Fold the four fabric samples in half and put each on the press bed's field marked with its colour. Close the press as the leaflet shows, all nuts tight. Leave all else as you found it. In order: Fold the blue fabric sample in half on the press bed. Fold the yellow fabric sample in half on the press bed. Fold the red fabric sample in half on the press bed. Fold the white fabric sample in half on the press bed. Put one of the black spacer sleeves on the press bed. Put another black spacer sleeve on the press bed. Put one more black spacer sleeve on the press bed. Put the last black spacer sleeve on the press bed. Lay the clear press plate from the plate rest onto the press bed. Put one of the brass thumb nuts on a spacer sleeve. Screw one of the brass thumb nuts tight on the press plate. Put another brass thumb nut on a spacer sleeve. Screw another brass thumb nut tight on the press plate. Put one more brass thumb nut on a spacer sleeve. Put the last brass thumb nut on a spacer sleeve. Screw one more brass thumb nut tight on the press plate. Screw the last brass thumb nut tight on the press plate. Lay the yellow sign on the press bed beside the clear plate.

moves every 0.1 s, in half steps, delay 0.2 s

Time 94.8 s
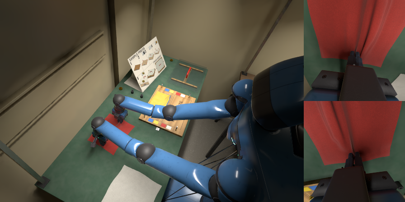C549 R464773433500600500411500546009e541715414 L441773389500600500589500454004e506706344

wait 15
L499506498
hold
L499508498
hold
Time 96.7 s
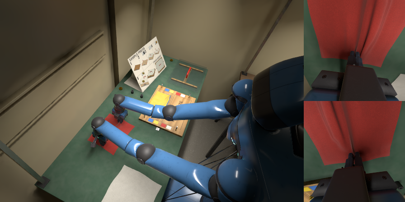C549 R464773433500600500411500546009e541715414 L441773389500600500589500454004e506705344

hold
hold
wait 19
R501504502 L501504497
R501494502e500488500 L501494497e499490498
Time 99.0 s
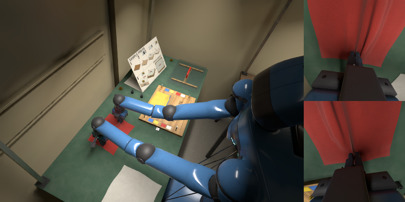C549 R464773433500600500411500546009e541715414 L441773389500600500589500454004e506705344

R501478502e500472500 L499478498e498468501
R500462500e500460500 L499460498e498458501
R502450499e500458500 L502448499e500460500
R502446499e500458500 L502446499e502462499
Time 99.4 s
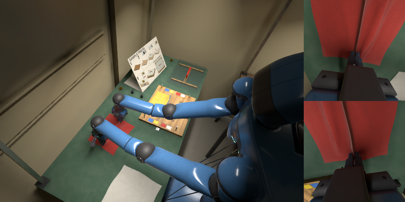C549 R463767433500600500411500546008e541710414 L440767389500600500589500454003e506700344

R500454500e500460500 L502456499e500460500
R500460500e500460500 L500462500e500460500
R500462500e500460500 L500462500e500460500
R500460500e500460500 L500458500e500460500
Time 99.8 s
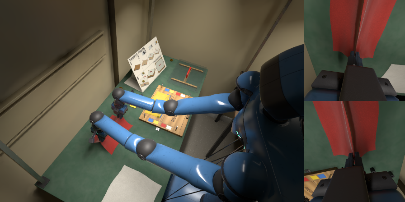C549 R463758433500600500411500546008e541701414 L441758389500600500589500454003e506691344

R502460499e500462500 L502458499e500460500
R502460499e500460500 L502458499e500458500
R502458499e500458500 L500458500e500456500
R500458500e500458500 L500460500e498456501
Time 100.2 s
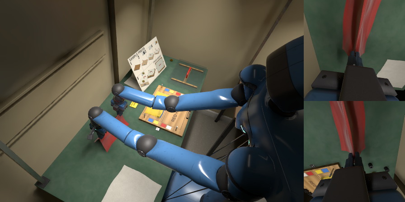C549 R464749433500600500411500546008e541692414 L441748389500600500589500454003e506683344

R500466500e500458500 L500466500e498456501
R501478502e500466500 L500478500e498462501
hold
hold
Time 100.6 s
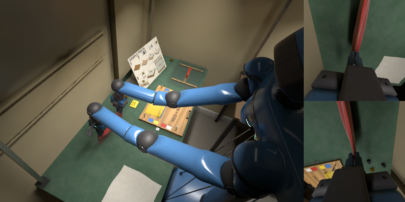C549 R464741434500600500411500546008e541683414 L441741389500600500589500454003e506673344

R500500500
hold
hold
hold
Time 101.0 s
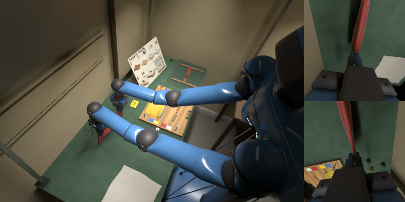C549 R463742434500600500411500546008e541683414 L440741389500600500589500454003e506673344

R509494496502500504500 L511494495502500504500
R518490492503500507500 L520490491503500507500
R528486488506498513500 L530488485505498511500
R532480484508498514500 L538482482506498515500
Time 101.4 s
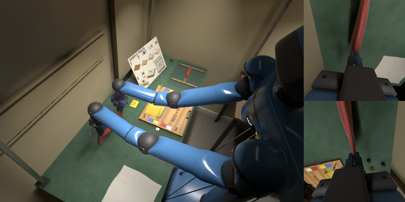C549 R465741433497600501411497546008e544688413 L442740388498600501589503454003e510682342

R540478481509498516500 L546478480508498518500
R546476480509498520500 L550476479509498520500
R550476479509496520500 L553476477511498519500
R548474479511496519500 L553474477511498519500
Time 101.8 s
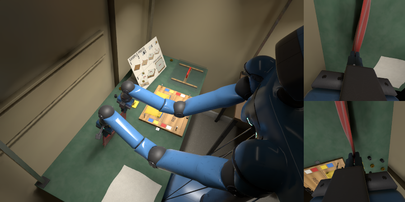C549 R474736429484598507412482544008e557704409 L451736384484598507588518456003e523701335

R546474480511498519500 L553474477509496520500
R545476478509498520500 L553476477509496520500
R548474479509498520500 L551476478509498520500
R548474479511496519500 L551474476509498520500
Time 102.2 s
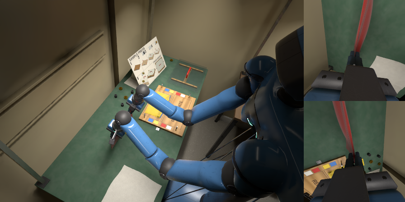C549 R486729424466593515416463540008e571715404 L465729378466593515584537461003e537714327

R541476480510496518500 L548474479508498518500
R537480484506498515500 L540478483506498515500
R528484488505500511500 L529484487505498511500
R518488492504500509500 L522490491504498509500
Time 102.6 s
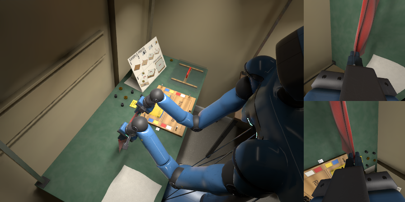C549 R494725420455587519420451535008e584721400 L474724374455587520580549465003e548721320

R509494496 L513494494
hold
hold
R500500500
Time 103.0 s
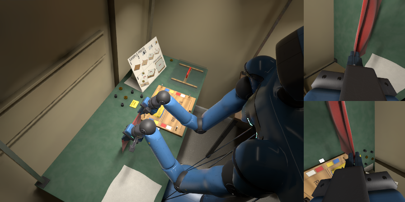C549 R496723419451585521422447534008e587723399 L477723373451585521578553466003e552722318

hold
hold
hold
hold
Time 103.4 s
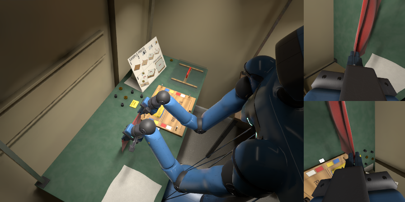C549 R496723419452585521422447534008e587723399 L477723373452585521578553466003e552722318

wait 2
B499498500
B497492500
B493483500
R505498502501500502500 B489475500
R507498506 B486468500
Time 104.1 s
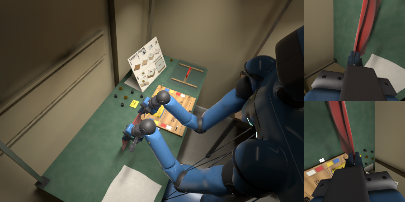C549 R498723421452585521422447534008e590723402 L479723375452585521578552466003e554722321

B484463500
B483459500
B482456500
B481454500
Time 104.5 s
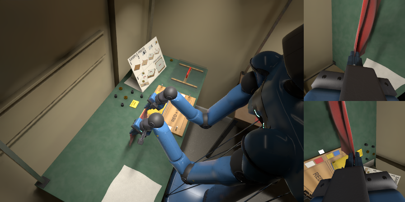C549 R510723432451585521423447534008e603723414 L490723386452585521578553466003e567722333

L500500500 B480454500
B481456500
B483459500
B485464500
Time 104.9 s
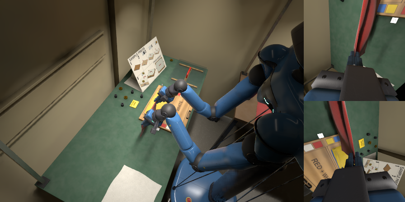C549 R526723447451585521423447534008e619723429 L506723401452585521578553466003e583722348

B487470500
B490477500
B494484500
B497492500
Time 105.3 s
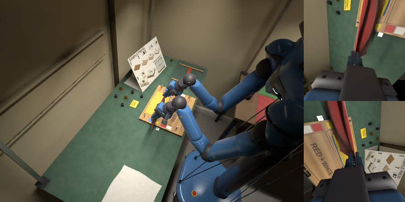C549 R539723459451585521423447534008e630723440 L519723414452585521578553466003e594722359

hold
hold
hold
hold
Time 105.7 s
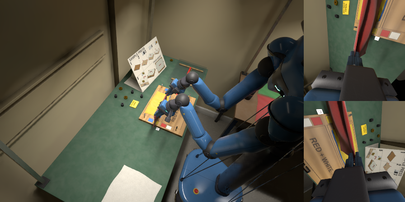C549 R540723461451585521423447534008e631723441 L521723415452585521578553466003e595722360

hold
hold
hold
hold
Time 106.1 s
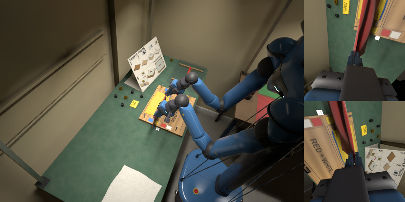C549 R540723461451585521423447534008e631723441 L520723415452585521578553466003e595722360

hold
hold
hold
R503500501 L503500501
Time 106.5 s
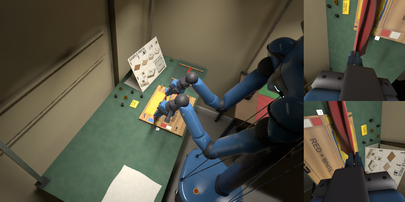C549 R540723460451585521423447534008e631723441 L520723415452585521578553466003e595722360

R508500509 L508500509
R515498520 L515500520
R522500530 L522498530
R529502538 L527498538
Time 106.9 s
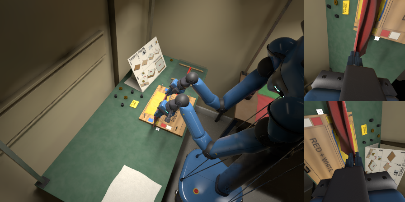C549 R541723462451585521423447534008e632723442 L522723416452585521578553466003e596722361

R535502546 L532500545
R535502550 L537502550
R535502550 L535502550
R534504549 L532504549
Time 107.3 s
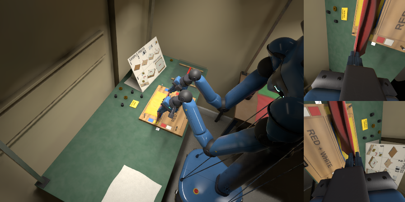C549 R548723471451585521423447534008e637724444 L528723425452585521578553466003e598722365

R531508548 L531510548
R529516548 L529516548
R526526545 L526526545
R523536538 L523534538
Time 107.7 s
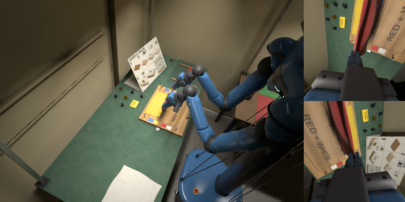C549 R555725482451585521423447534008e642726446 L535725436452585521578553466003e600721369

R519538529 L519536529
R514534522 L514534522
R510526518 L511526515
R507518512 L507518510
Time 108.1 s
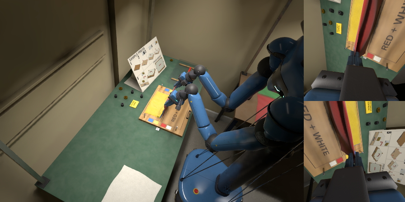C549 R560734490451585521422447534008e648727445 L540734445452585521578553466003e602721370

R504510505 L503510507
R501502502
hold
hold
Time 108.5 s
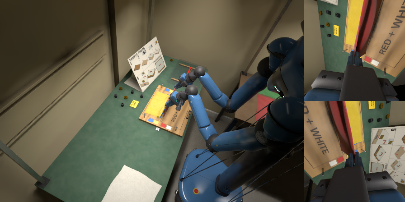C549 R561736492451585521423447534008e649727445 L541736446452585521578553466003e602721370

hold
hold
hold
hold
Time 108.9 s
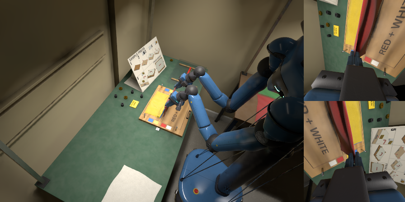C549 R561736492451585521423447534008e649727445 L541736446452585521578553466003e602721370

R499506498 L501506497501500502500
R501514497 L501514497
R503520497 L501520497
R503524497 L503524497500502500500
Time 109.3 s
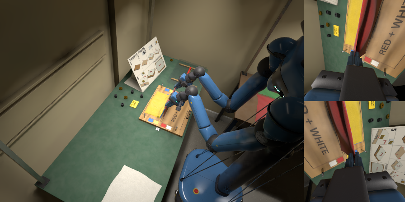C549 R561738492451585521423447534008e650727444 L541738446451585521578553466003e603721369

R510526493499500498500 L510526493
R518526492 L516526491
R522522491 L521522489
R526518489 L526518489
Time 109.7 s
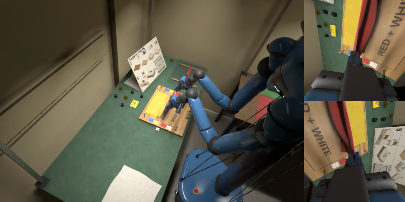C549 R563744490452585521422448534008e654728442 L543744445451585521577553465003e605723366

R526518489 L526520489
R526520489 L524520490501500502500
R524522490501500502500 L524522490
R524522490 L524522490
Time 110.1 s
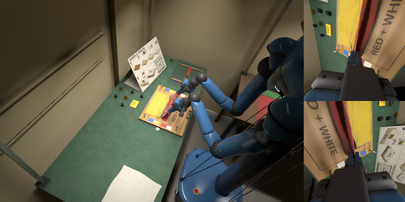C549 R569749488452585521422447534008e661728438 L549749442451584522577554466003e609725361

R524522490 L524522490
R524520490 L524522490501500502500
R524520490501500502500 L523522488
R524522490 L524520490
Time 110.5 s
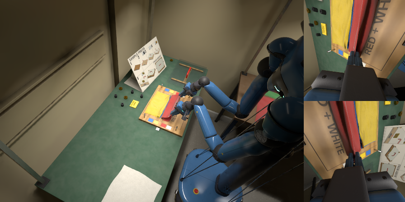C549 R574753485451584521423446534008e668728434 L554754440450584522577555466003e612726356

R524522490 L524520490
R524522490 L524522490
R524520490501500502500 L525522487501500502500
R526520489 L523520488
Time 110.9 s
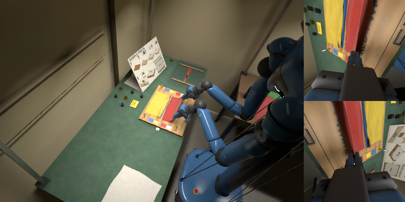C549 R580759483450584522423446534008e674727430 L560759438450584522576555466003e614727351

R526520489 L524520490
R524520490 L524522490
R520518491501500502500 L522520491501500502500
R518516492 L518514492
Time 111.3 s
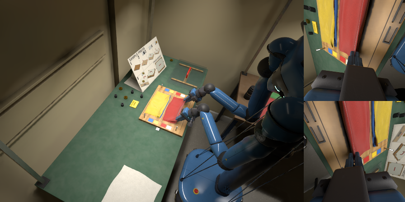C549 R585763481449583522424445534008e680725426 L565763435449583522576556466003e616728347

R515512494 L512510493
R511508495 L509508496
hold
L502502499
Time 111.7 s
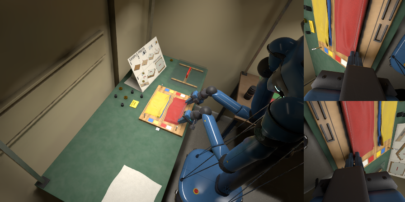C549 R588765479449583522424444534008e684724423 L568765434448583523575556466003e617728344

hold
hold
R500498500502498499526 L500496500500500500531
L500494500500498500500
R500496500 L501492502
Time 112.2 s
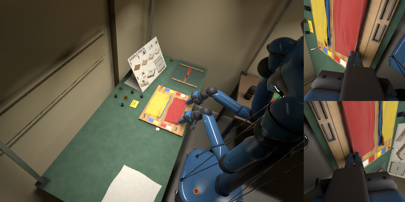C549 R588765480449583522424444533008e684724423 L568765434448583523576556466003e617728344

R502494499 L503492501
R504492498 L504494498
R504494498 L503496497
R507494497 L507494497
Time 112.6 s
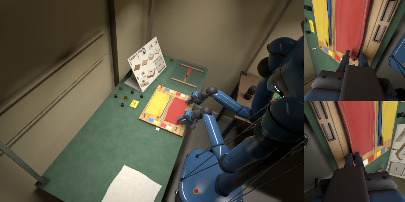C549 R588764480449583522423444532025e684724423 L568764434448583522576556467034e617728344

R511492495 L511492495
R515488494 L513488494
R517482493 L517482493
R518474492 L520474491
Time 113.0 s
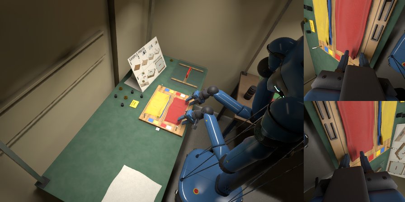C549 R590762479449583522423445532034e686723421 L570762433448583522576556467034e618728343

R520468491 L520466491
R515458494 L515458494
R507452497 L507454495
R502470499 L502470499499500498500
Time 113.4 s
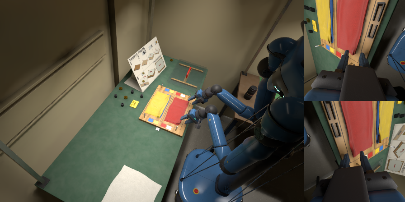C549 R594756477449583522423444532034e688722419 L574756431448583522576556467034e618728342

L500490500
R500500500 L500500500500500500500
hold
R499498498500500500514 L499498498500500500514
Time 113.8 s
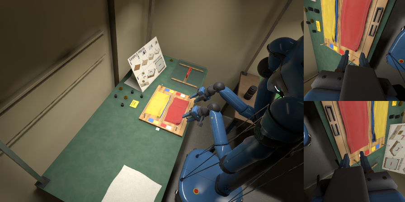C549 R595751477449583522423444532034e688722419 L575751431449583522576556467034e618728343

R489492490 L489494490499500498500
R475488478498502496500 L475488478498500496500
R463482466497502493500 L463484466497500493500
R453478457494500492500 L455480456496500491500
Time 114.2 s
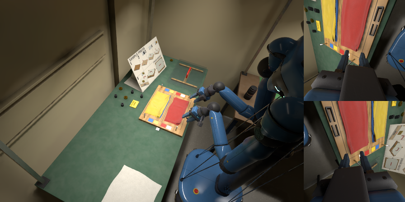C549 R592750474450584522423445533036e687723423 L572750429450584522577555467034e618728343

R446480449493500490500 L446480449495500489500
R441484443495500489500 L441484445495500489500
R440490441495500489500 L439492444493500490500
R440496441493500490500 L438498442494502492500
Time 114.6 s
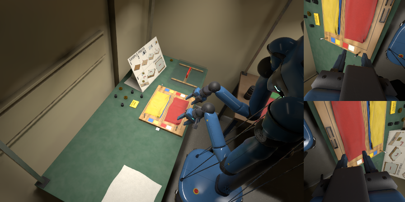C549 R581746463457588519419453535048e676727434 L561746418457588519581547465048e617728341

R438500442494502492500 L438500442494502492500
R440500441494502492500 L438500442494500492500
R440500441494502492500 L438500442494500492500
R440500441494502492500 L438500442494502492500
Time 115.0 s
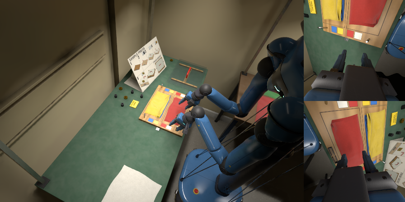C549 R569745452463591517417459538048e659728438 L548746407463592517583540462048e615728342

R442500440494500492500 L438502442495502493500
R442500442494500492500 L438502442495502493500
R442500442494502492500 L436500443494502492500
R442500442494502492500 L439500444494500492500
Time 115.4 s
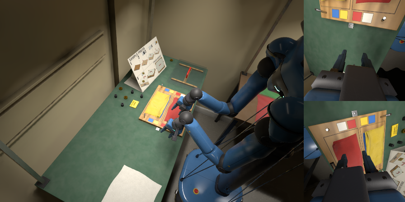C549 R555746439469594514415466540048e642726436 L535746393470594514585533459048e609727345

R449500448495502493500 L446502451495500493500
R460500456496502495500 L456502458496500495500
R471500467496500495500 L467500469498500496500
R480500478 L477498477498502496500
